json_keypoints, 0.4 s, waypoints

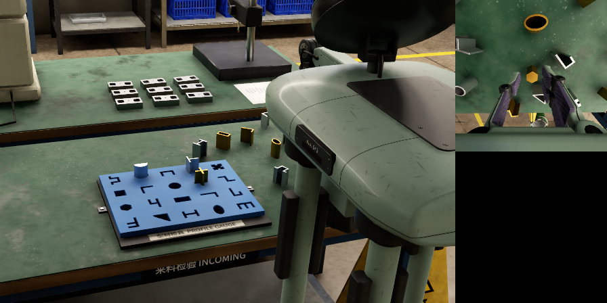R 832 -239 81, 0 0 -100, 100 -1 0, 40. Base. Camera -737 597 851, 84 -31 -44, -33 -94 4
{"arm": {"points": [832.7, -239.3, 201.1, 802.3, -238.7, 81.2, 862.5, -239.1, 81.0]}, "base": [0.0, 0.0, 0.000]}

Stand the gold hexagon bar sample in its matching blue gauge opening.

{"arm": {"points": [836.1, -252.8, 191.1, 805.9, -252.8, 71.1, 866.1, -252.8, 71.1]}, "base": [-0.1, -0.3, 0.000]}
